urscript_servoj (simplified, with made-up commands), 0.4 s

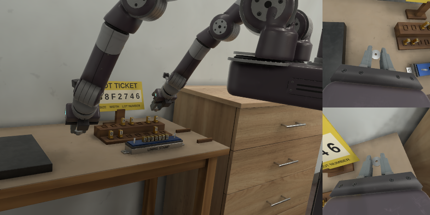R joints 4 46 79 23 -121 23 -38, 601 -300 870, 64 -38 -67, -51 -86 1, 25. L joints 12 56 52 49 110 36 28, 596 178 863, 60 -44 -67, -59 -81 -1, 25. Torso joints 819. Base. Camera -80 825 1147, 49 -85 -21, -85 -52 10
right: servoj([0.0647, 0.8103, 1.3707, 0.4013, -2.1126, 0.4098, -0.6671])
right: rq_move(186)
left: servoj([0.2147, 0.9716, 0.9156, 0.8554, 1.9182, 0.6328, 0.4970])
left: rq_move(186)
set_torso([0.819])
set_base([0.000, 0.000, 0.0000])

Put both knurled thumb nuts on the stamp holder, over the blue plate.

right: servoj([-0.1545, 0.4366, 1.6932, 0.6342, -2.1167, 0.5718, -0.4538])
right: rq_move(208)
left: servoj([0.0987, 0.7490, 1.1586, 0.9865, 2.0522, 0.7086, 0.2845])
left: rq_move(208)
set_base([0.000, 0.000, -0.0002])
